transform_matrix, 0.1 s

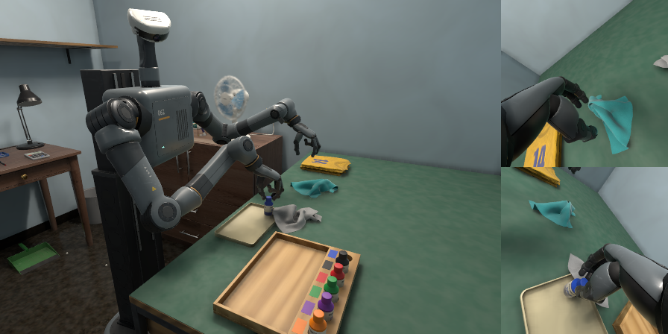R 438 114 79, 0 -1 -100, 87 49 0, 20, tips 17 28 124, 25 64 125, 6 64 125, -13 40 67. L 520 417 170, 0 0 -100, -100 0 0, 50, tips 17 -13 123, 27 -80 125, 6 -80 124, -13 -40 66. Base. Camera 706 -849 536, -32 89 -33, 94 33 0
right matrix: -0.487 0.873 0.002 0.438 0.873 0.487 -0.012 0.114 -0.011 -0.004 -1.000 0.079; gripper: 0.020; thumb: 0.017 0.028 0.124; index: 0.025 0.064 0.125; middle: 0.006 0.064 0.125; ring: -0.013 0.040 0.067
left matrix: -0.003 -1.000 0.002 0.520 -1.000 0.003 -0.002 0.417 0.002 -0.002 -1.000 0.170; gripper: 0.050; thumb: 0.017 -0.013 0.123; index: 0.027 -0.080 0.125; middle: 0.006 -0.080 0.124; ring: -0.013 -0.040 0.066
base: 0.000 0.000 0.000

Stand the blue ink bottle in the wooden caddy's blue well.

right matrix: -0.488 0.873 0.003 0.438 0.873 0.488 -0.010 0.114 -0.010 -0.003 -1.000 0.073; thumb: 0.017 0.028 0.123; index: 0.025 0.063 0.125; middle: 0.006 0.063 0.125; ring: -0.013 0.040 0.066
left matrix: -0.003 -1.000 0.003 0.520 -1.000 0.003 -0.002 0.417 0.002 -0.003 -1.000 0.170; gripper: 0.051; thumb: 0.017 -0.013 0.124; middle: 0.006 -0.080 0.125
